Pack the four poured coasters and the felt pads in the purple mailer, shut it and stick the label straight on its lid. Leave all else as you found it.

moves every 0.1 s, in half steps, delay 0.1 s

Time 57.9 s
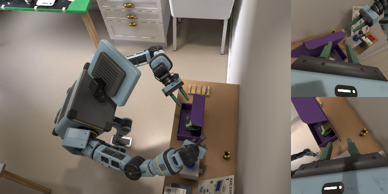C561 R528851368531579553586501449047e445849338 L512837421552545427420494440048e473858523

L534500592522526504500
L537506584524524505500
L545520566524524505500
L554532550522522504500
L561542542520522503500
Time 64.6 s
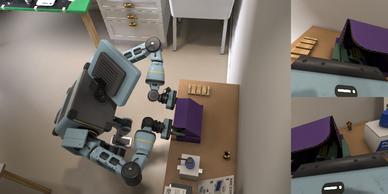C561 R511877392595524481480502402016e441846330 L519878440595525483483499401002e472838521

R453486506499496504500
R452480486498486510500
R459476461499470521500
R475470448499458532500
R491464452497448535500e385460407
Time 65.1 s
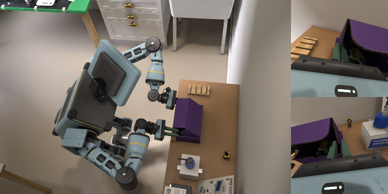C561 R501873389594533492492499400016e432842319 L519878440595525483483499402002e472838521

R508462467494448532500e409460440
R522462483494454528500e448464474
R528462494493458525500e478466496
R533466498493460523500e499472508
R539470500492460522500e523488519
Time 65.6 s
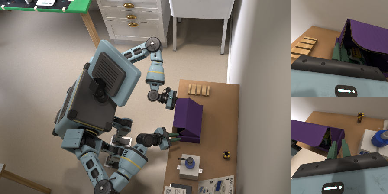C561 R503863382576559527535497406016e414832306 L519878440595525483483499401002e472838521

R545476506490458520500e546508530
R557490519488456519500e571516550
R567502532487454517500
R568508541486458514500
R562508540488464510500
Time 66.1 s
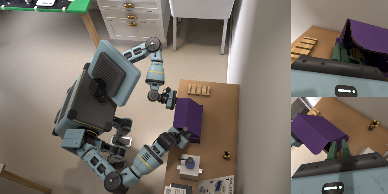C561 R517858385549574546569499428016e428833317 L519878440595525483483499401002e472838521

R552508550491470507500
R534510568494482504500
R515512580497492501500
R498514568
R489514545
